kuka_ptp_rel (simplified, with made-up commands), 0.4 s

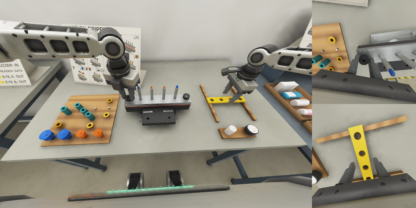R joints 100 66 -115 92 94 -73 -65, 447 -387 38, 0 0 -100, 100 0 0, 54. L joints 100 32 -104 106 96 -80 53, 414 97 99, 0 0 -100, -34 -94 0, 29. Torso joints 388. Base. Head -3 52. Camera 115 -4 426, 61 -3 -79, -5 -100 0

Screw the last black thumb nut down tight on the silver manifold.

L: PTP_REL {A1 -1.14, A2 0.18, A3 1.40, A4 0.03, A5 -0.81, A6 -1.03, A7 -47.53}
L: GRIP(18.4)
